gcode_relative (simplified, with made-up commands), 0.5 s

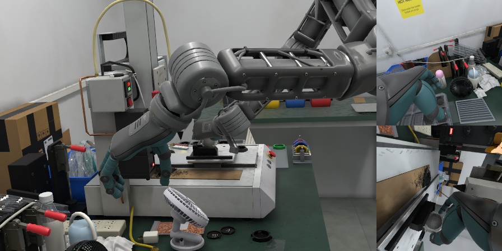R 459 -30 225, 27 -85 -44, 96 29 3, 33, tips 15 14 124, 16 80 125, 6 45 63, -10 42 56. L 230 690 367, 16 -29 -94, -88 -48 0, 60, tips 15 -9 125, 21 -84 125, 5 -84 125, -13 -85 122. Base. Camera -187 1267 629, 47 -85 -24, -88 -47 -7

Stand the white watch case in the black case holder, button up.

T1 G91 G1 X11.7 Y1.3 Z-4.9 A0.0 B0.0 C0.0 S18.4
T2 G91 G1 X0.0 Y0.0 Z0.0 A0.0 B0.0 C0.0 S60.0
